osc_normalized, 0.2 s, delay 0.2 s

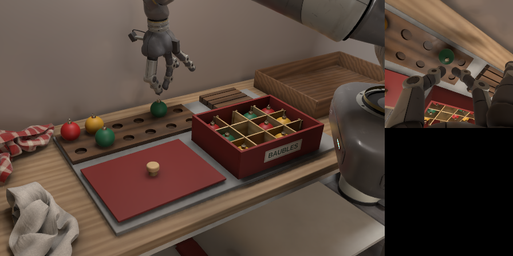R 598 -390 131, -4 -8 -100, -34 -93 8, 12, tips 0 -19 176, 30 124 157, 0 17 178, -30 125 157. Base. Camera 308 712 628, 15 -86 -49, -98 -19 3

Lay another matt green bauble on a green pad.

[0.005, -0.002, -0.010, 0.000, 0.000, 0.000, 0.84, 0.000, 0.000, 0.000, 0.000, 0.000, 0.000, 0.000, 0.000, 0.000, 0.000, 0.000, 0.000, 0.000, 0.000, 0.000]
